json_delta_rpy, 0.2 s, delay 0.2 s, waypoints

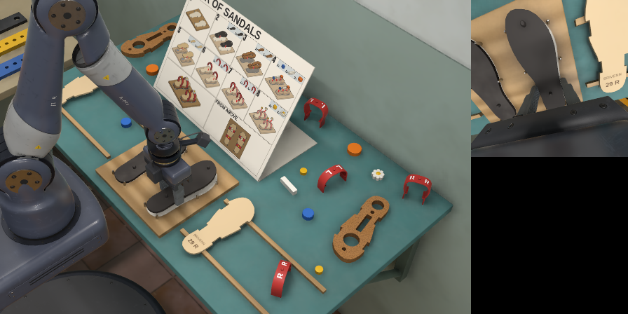R 314 -115 37, 3 0 -100, -2 -100 0, 45. Base. Camera -179 -897 1176, 44 50 -75, 76 -65 0

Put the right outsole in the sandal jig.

{"arm": {"position": {"x": 0.0, "y": 0.0, "z": -12.0}, "rotation": {"roll": 0.4, "pitch": -0.5, "yaw": 0.0}, "grip": 0.39}, "base": {"forward": 0.6, "left": -0.4, "turn_left": 0.1}}
